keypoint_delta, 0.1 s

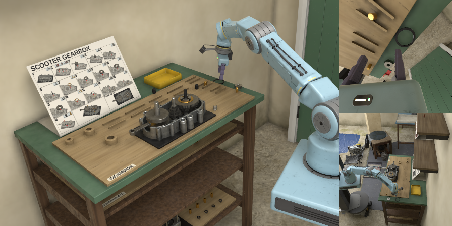R 175 775 1712, -15 99 0, 2 0 100, 67. Camera 847, -4 50 87, 100 8 0

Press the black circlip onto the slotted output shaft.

R500502501514501499486498497
